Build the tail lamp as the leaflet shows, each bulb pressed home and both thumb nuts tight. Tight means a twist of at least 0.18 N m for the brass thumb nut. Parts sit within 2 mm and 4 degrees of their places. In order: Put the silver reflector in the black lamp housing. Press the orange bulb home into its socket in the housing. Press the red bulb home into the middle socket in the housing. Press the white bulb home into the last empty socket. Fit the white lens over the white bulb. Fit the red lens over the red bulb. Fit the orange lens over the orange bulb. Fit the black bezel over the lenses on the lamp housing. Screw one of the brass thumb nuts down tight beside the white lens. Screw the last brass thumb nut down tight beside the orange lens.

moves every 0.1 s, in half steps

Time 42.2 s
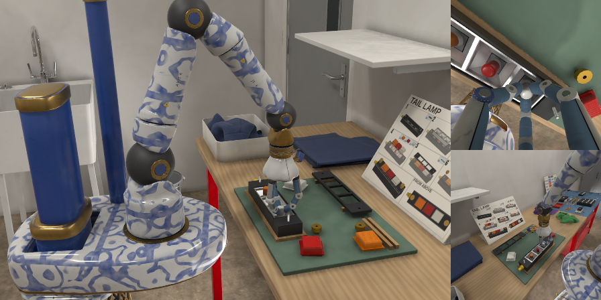C522 R531655535500600498535498406012t500487645i513507645m488507645e479530525

hold
hold
R500500500
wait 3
Rt500516491i479488487m521489487
Rt500507497i491495496m509495496
Rt500499500i500500501m499500500
Rt500499500i501500500m499500500
R501502502t500499499i501501499m499501499
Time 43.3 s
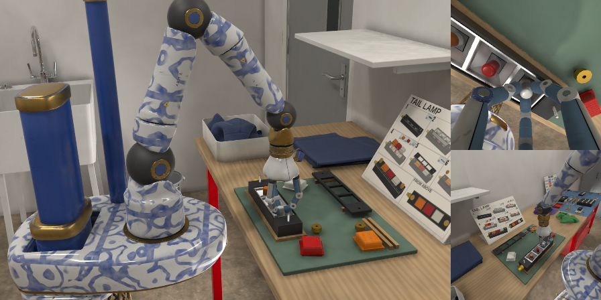C522 R531655535500600498535498406016t500484646i514508646m486508645e478530525

Rt500498499i502501499m499501499
Rt500496500i503502500m497502500
Ri503501500
Ri501501500m498501500
Rt500497501i502501501m498501501
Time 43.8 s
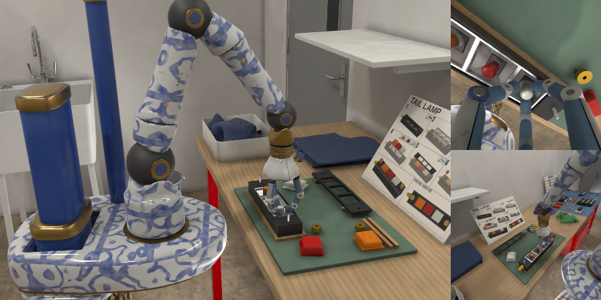C522 R531655536500600498535498406024t500481646i517510645m483510645e479530525

Rm498501501
R499490498t500497501i502501501m498501501
R499480498
R500478500
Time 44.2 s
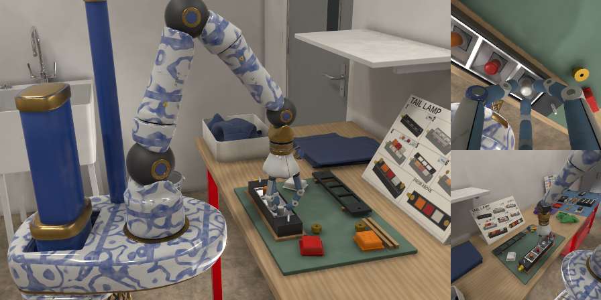C522 R531652535500600498535498406028t500477647i519511646m481511646e477529524

R500480500m499501500
R500488500i501500500
hold
R500500500
hold
R500498500t500498500i502501500m499501500
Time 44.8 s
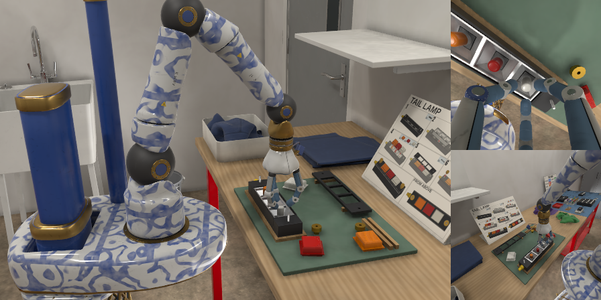C522 R531650536500600498535498406030t500477647i520511647m480511646e475529523

R503484507t500492500i506504500m494504500
R506470519500498500500t500487500i511507500m489506500
R515470548500488500500t500486500i513508500m487507500
R526480578501474502500
